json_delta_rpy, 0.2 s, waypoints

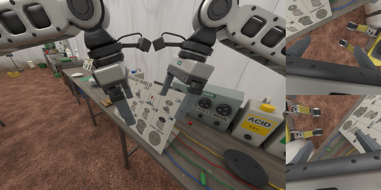R 372 -61 308, -5 27 -96, 98 19 0, 110. L 348 56 306, 5 -26 -96, -98 -20 0, 110. Base. Camera 131 5 459, 87 5 -48, 6 -100 0

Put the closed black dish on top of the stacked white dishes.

{"right": {"position": {"x": 0.3, "y": 0.0, "z": -0.2}, "rotation": {"roll": -0.1, "pitch": 0.0, "yaw": 0.5}}, "left": {"position": {"x": -0.8, "y": 1.1, "z": 0.3}, "rotation": {"roll": -0.2, "pitch": -0.1, "yaw": -0.4}}, "base": {"forward": -10.3, "left": 0.8, "turn_left": -12.9}}
